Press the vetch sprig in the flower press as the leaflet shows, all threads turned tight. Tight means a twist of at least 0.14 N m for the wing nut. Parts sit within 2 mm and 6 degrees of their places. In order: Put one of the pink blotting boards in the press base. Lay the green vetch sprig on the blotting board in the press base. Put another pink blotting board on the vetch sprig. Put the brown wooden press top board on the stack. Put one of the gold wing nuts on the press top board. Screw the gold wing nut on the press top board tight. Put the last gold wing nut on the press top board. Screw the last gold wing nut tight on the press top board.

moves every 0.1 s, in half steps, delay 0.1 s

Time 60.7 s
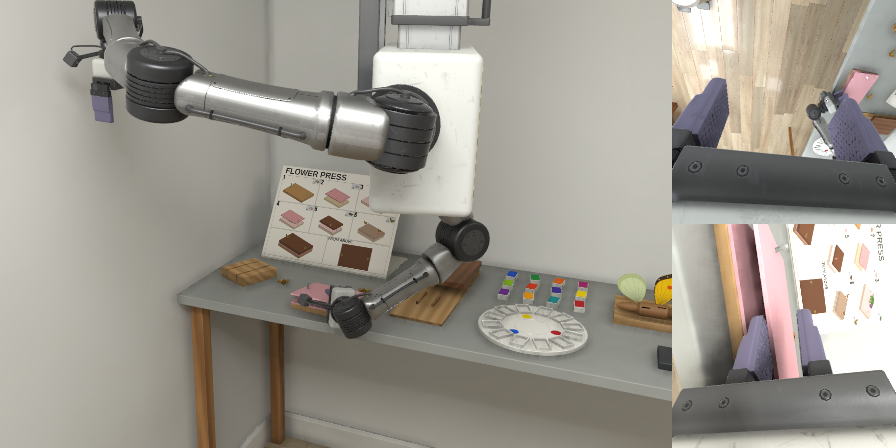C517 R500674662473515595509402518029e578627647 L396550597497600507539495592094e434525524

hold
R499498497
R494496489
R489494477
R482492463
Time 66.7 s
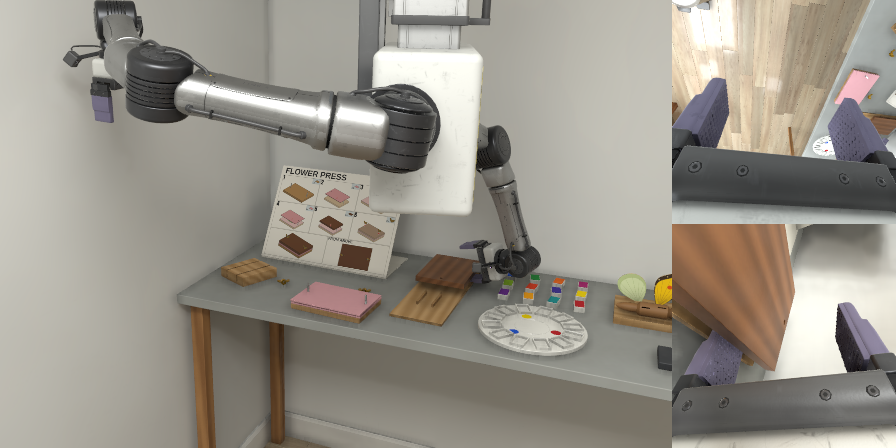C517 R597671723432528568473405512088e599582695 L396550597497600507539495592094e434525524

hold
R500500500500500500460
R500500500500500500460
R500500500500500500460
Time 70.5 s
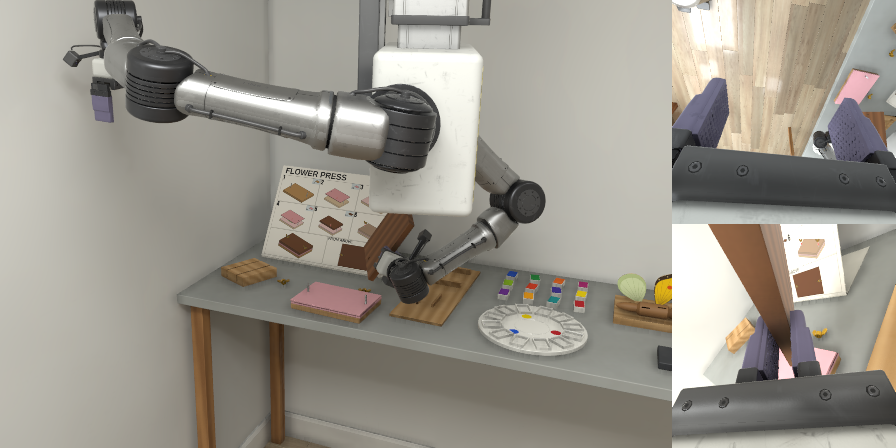C517 R534646664480499598586548518015e608606647 L396550597497600507539495592094e434525524

R438514487486518558500
R435518494489518557500
R429520500489518557500e433548445
R427526506491518558500e427546444
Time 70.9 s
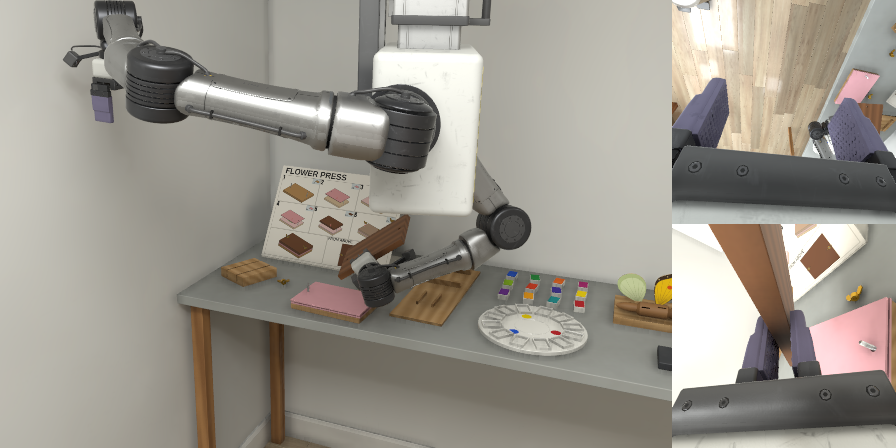C517 R522648662492503600563578503015e597617634 L396550597497600507539495592094e434525524

R425532509491518558500
R424538516493518554500
R430544514492518549500
R444550507495514540500
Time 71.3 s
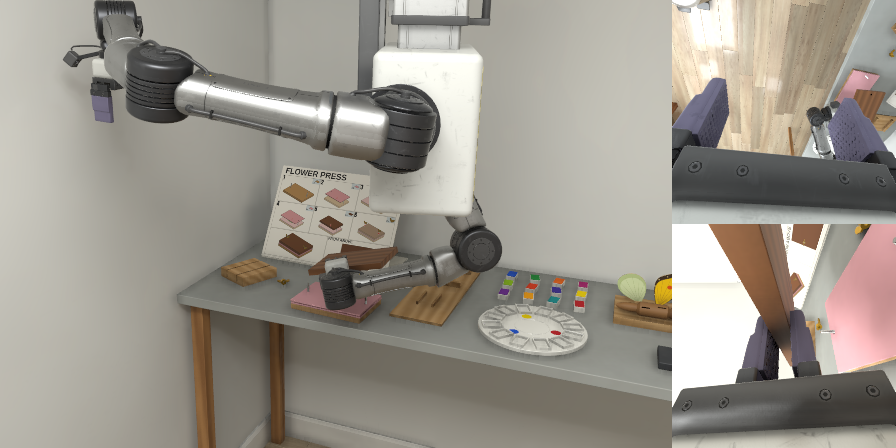C517 R504656664504511599518598489015e580627625 L396550597497600507539495592094e434525524

R460552506497510530500
R478542505500504515500
R492530503499502506500
R499516502
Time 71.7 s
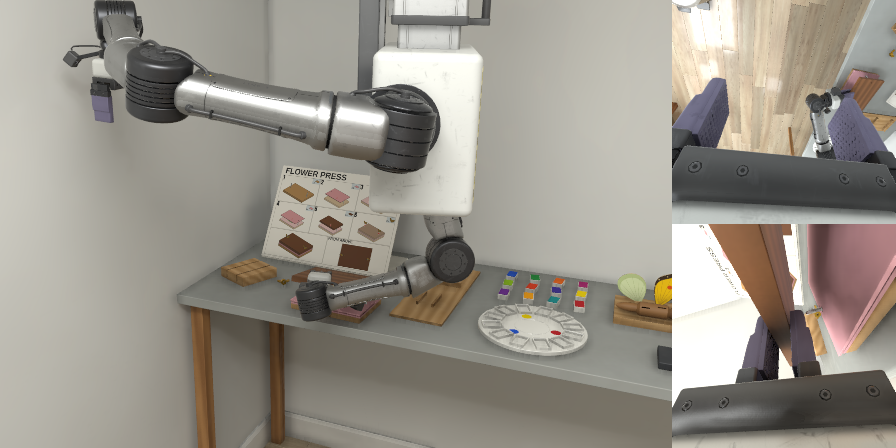C517 R495667665509515598494599485015e567631624 L396550597497600507539495592094e434525524

hold
R500498500
hold
hold
hold
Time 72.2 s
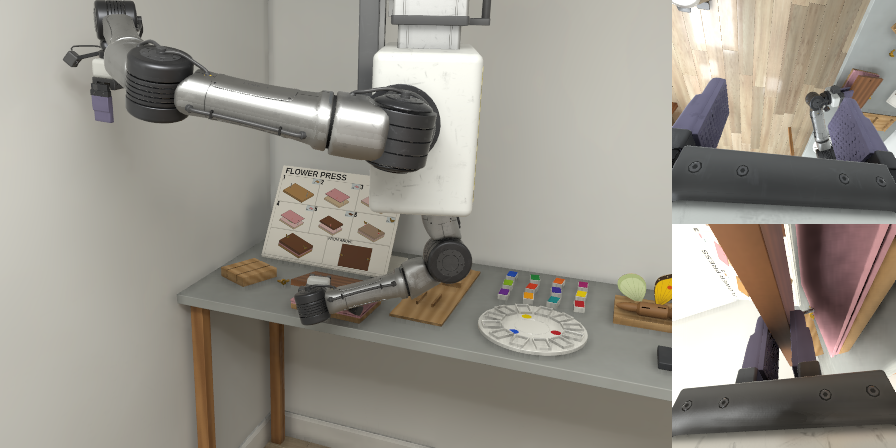C517 R495669665510516598492598484015e566632624 L396550597497600507539495592094e434525524

R500498500504500497500
R500498500506500496500
R500502500
R500506500
R499510502
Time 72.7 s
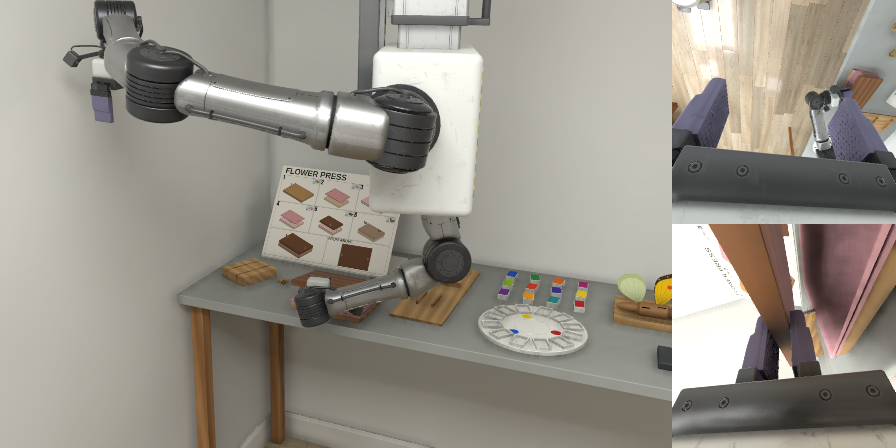C517 R495669665510514599494599487015e566632624 L396550597497600507539495592094e434525524

R499510502
R500510500
R500510500
hold
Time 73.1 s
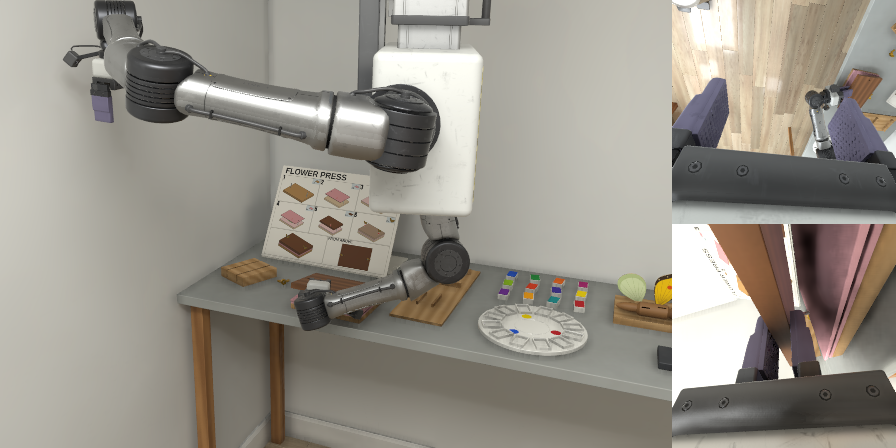C517 R495671665510514599494599487015e565632624 L396550597497600507539495592094e434525524

hold
hold
R500500500500500500525
hold
hold
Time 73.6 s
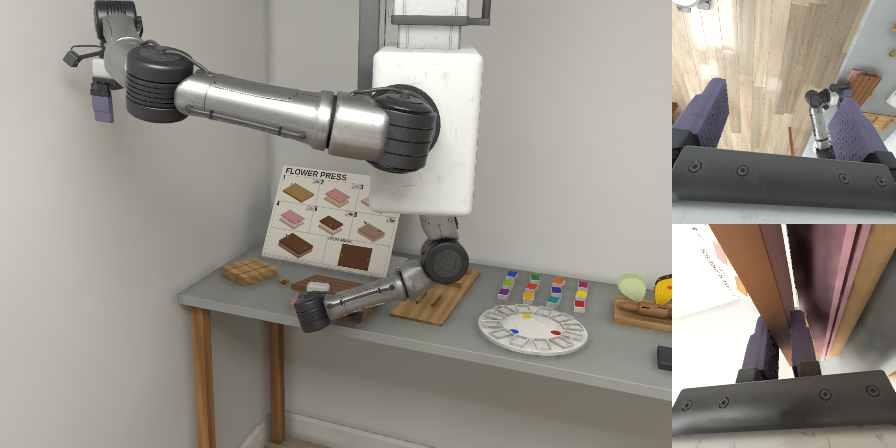C517 R495672665510514598494599486015e564632624 L396550597497600507539495592094e434525524

hold
hold
hold
hold
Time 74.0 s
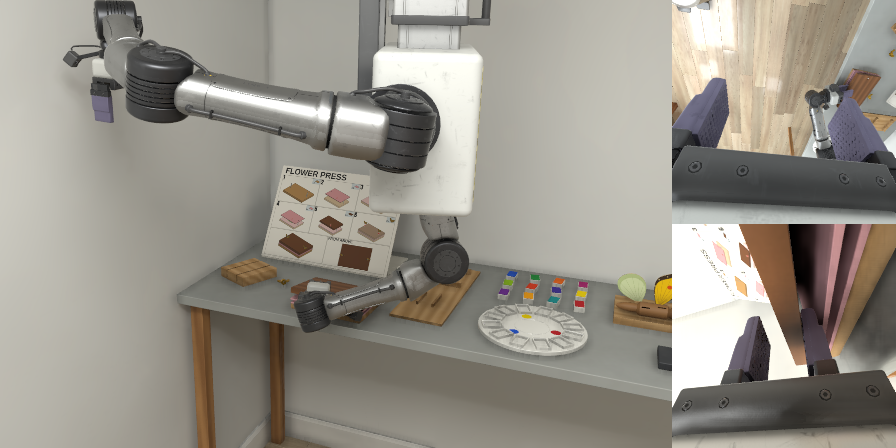C517 R495672665510514599494599486036e564632624 L396550597497600507539495592094e434525524

hold
R496498494
R492496485
R488496474
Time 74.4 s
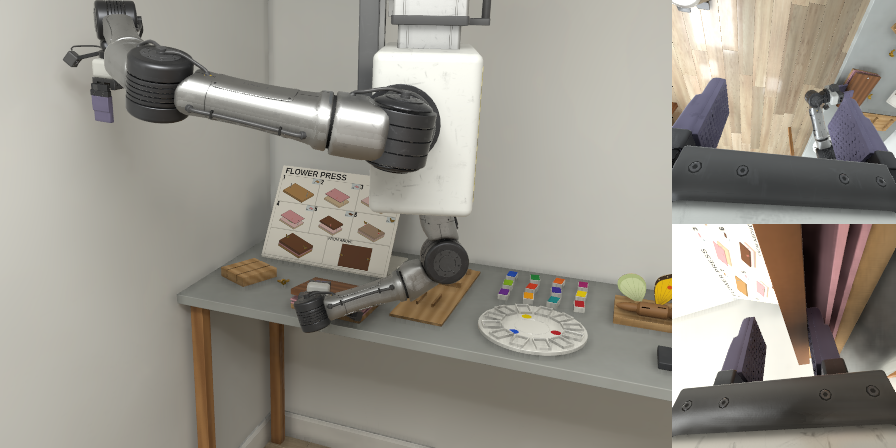C517 R494672665510514599494599487040e564632624 L396550597497600507539495592094e434525524

R484494464
R484486464
R487472472
R491462482
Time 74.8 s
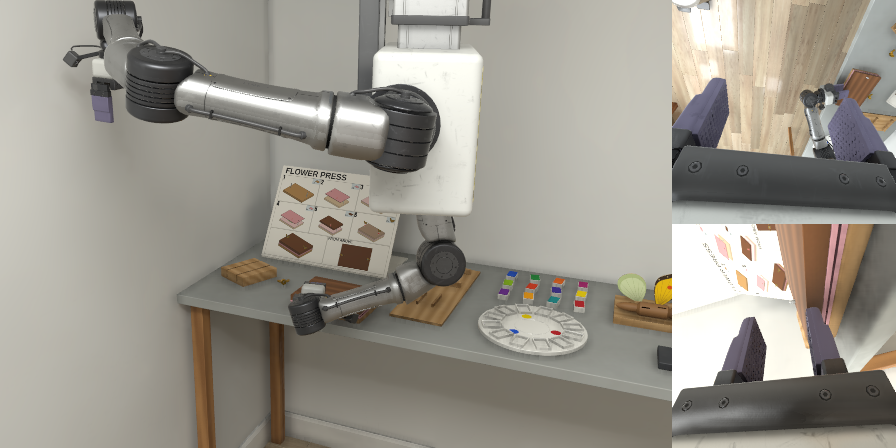C517 R491670658510514599494599487040e562632620 L396550597497600507539495592094e434525524

R495460491
R498466495
R499476497
R499486497
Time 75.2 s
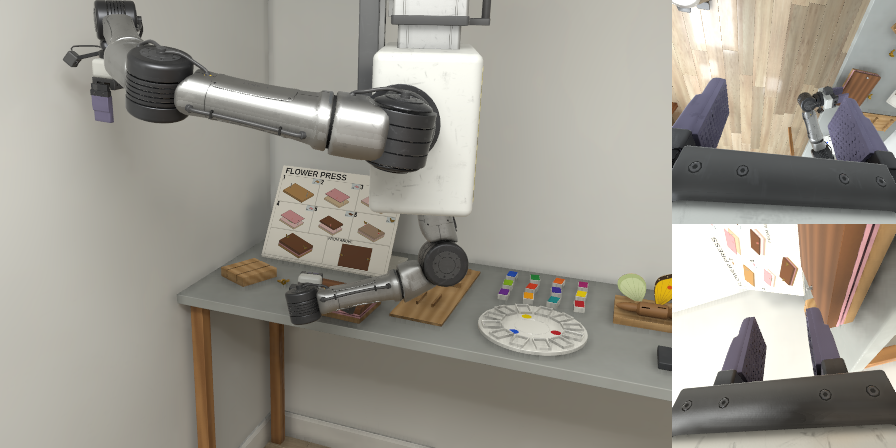C517 R490662656510514599494599486040e563632618 L396550597497600507539495592094e434525524

hold
hold
hold
R505488509495494496508
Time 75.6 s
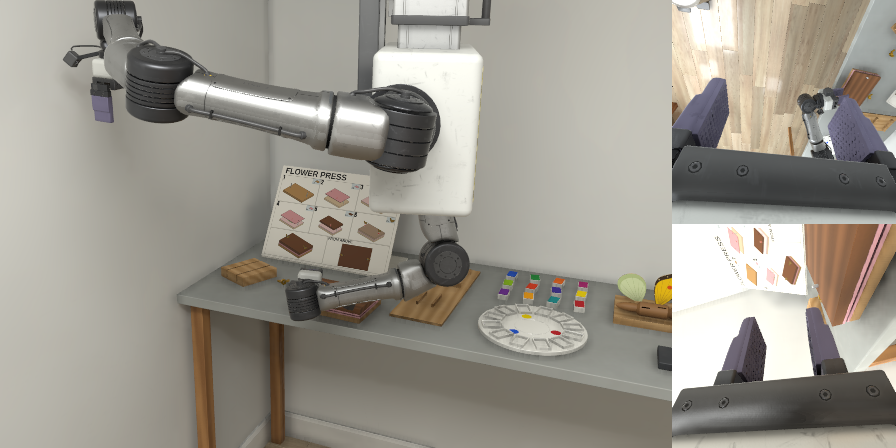C517 R490660655510514599494599487040e563632618 L396550597497600507539495592094e434525524

R510476520487486490500e537494524
R519468535479478484500
R524462544471472478500
R529462551466466473500
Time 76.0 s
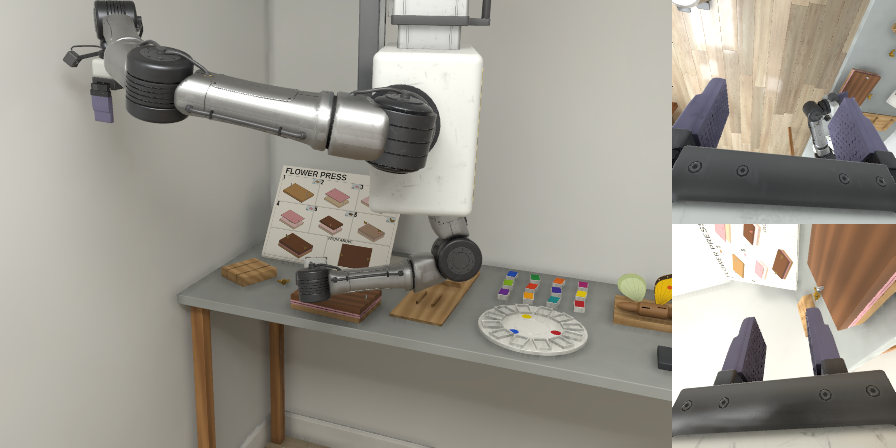C517 R493655661500525597505597475042e571630622 L396550597497600507539495592094e434525524

R532466555463460470500
R535476558463460470500e573462585
R534488555463460470500e564458598
R535498554462460469500e557452606
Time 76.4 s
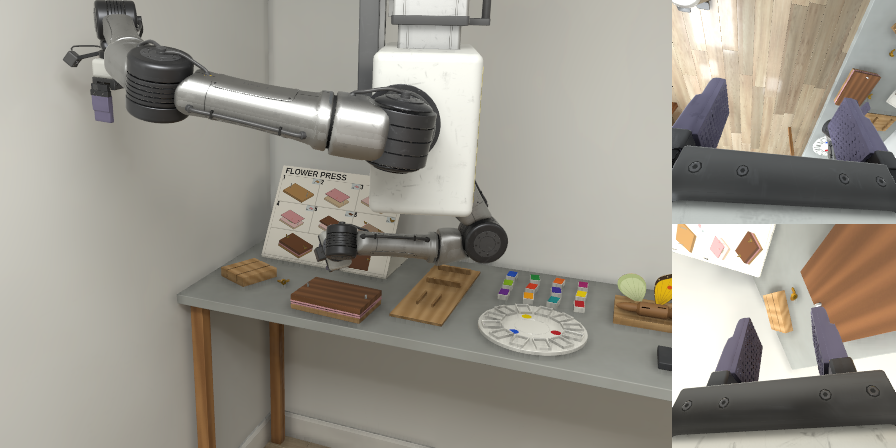C517 R500649673482553583536582455048e588623636 L396550597497600507539495592094e434525524

R535506552462462469500e549444613
R535512552462462469500e540434618
R536518550461462471500e532422621
R539524549461462471500e525412622
